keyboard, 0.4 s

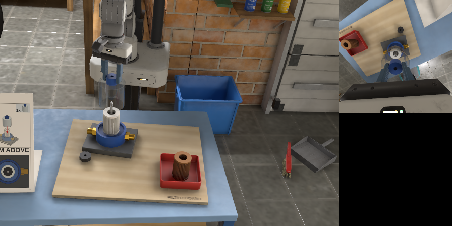R -116 687 1105, 0 100 0, -95 0 30, 34. Base. Camera 972, 6 59 81, 100 -10 0

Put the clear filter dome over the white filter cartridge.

> a1 f65 x34
